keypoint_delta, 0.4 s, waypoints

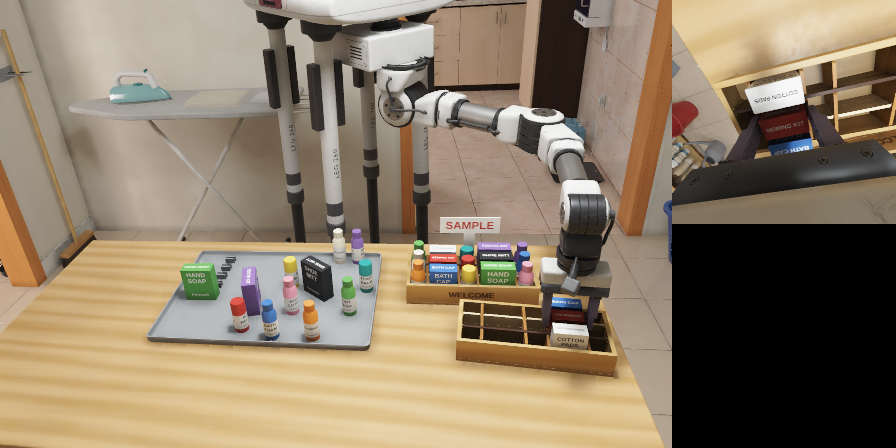R 376 689 818, 0 100 1, -97 0 24, 63. Base. Camera 759, -4 49 87, 100 7 0

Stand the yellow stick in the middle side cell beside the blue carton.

R497473503499500497500501498 B500500500
